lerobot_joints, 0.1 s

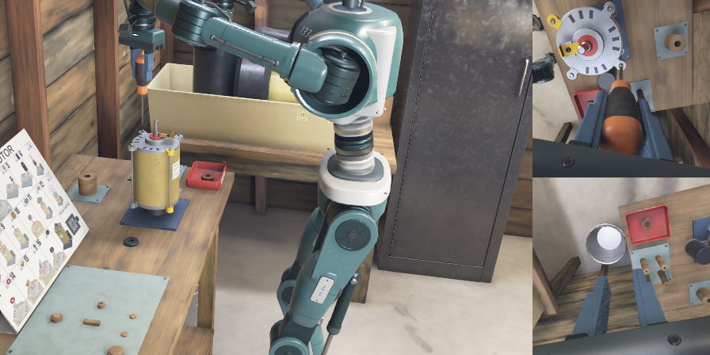R joints 117 71 -102 118 104 -98 47, 373 -311 384, 0 -1 -100, 0 100 -1, 25. L joints 105 -3 -101 55 109 -89 -58, 531 -50 370, 0 -1 -100, 91 -41 0, 29. Torso joints 484. Base. Camera 61 1607 921, 7 -90 -43, -99 -11 7
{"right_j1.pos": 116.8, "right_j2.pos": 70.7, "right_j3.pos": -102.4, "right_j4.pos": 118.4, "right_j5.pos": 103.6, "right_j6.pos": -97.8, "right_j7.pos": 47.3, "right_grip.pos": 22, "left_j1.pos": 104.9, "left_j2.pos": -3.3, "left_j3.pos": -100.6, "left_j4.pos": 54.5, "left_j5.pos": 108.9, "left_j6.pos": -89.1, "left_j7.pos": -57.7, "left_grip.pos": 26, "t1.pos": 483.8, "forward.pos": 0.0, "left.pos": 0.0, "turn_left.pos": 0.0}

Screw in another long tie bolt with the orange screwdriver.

{"right_j1.pos": 116.8, "right_j2.pos": 70.7, "right_j3.pos": -102.4, "right_j4.pos": 118.3, "right_j5.pos": 103.6, "right_j6.pos": -97.9, "right_j7.pos": 47.2, "right_grip.pos": 22, "left_j1.pos": 103.9, "left_j2.pos": -3.6, "left_j3.pos": -99.3, "left_j4.pos": 53.6, "left_j5.pos": 107.5, "left_j6.pos": -90.0, "left_j7.pos": -88.5, "left_grip.pos": 1, "t1.pos": 483.3, "forward.pos": 0.0, "left.pos": 0.1, "turn_left.pos": 0.0}
